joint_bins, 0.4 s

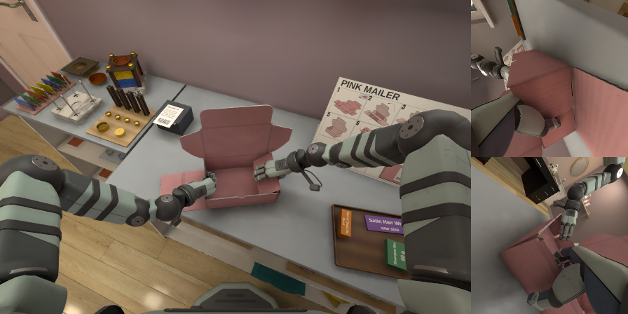R joints 101 21 15 83 -30 -22 -106, 510 -114 45, 22 15 -96, -11 99 13, 65, tips 12 4 104, 18 83 104, 3 81 105, -11 76 102. L joints 84 34 32 107 -40 33 -164, 503 101 43, 81 8 -58, -11 99 -1, 0, tips 12 -34 104, 18 -43 106, 3 -44 105, -11 -44 102. Torso joints 766. Base. Head 0 54. Camera 126 2 710, 58 0 -81, 0 -100 0

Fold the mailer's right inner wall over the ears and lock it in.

128 127 128 127 129 127 129 155 128 128 128 128 124 128 128 125 127 128 128 128 128 129 128 129 127 128 127 0 128 128 128 128 128 128 128 128 128 128 128 128 128 128 128 128 128 128
